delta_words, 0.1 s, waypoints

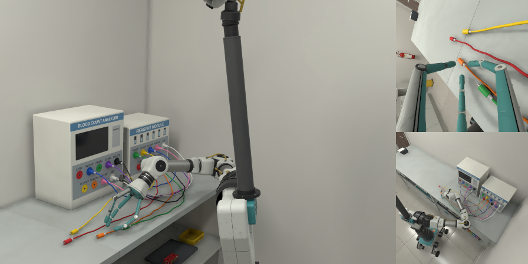R -287 720 1471, -51 62 -59, 41 79 47, 37, tips 0 -25 199, 22 12 199, -22 12 199. Base. Camera 1660, 1 23 97, 100 -6 0

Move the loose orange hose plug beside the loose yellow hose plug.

R left 15 down 15 near 15 tipaway 0 close 15t500506500i495498500m505497500 B500500500
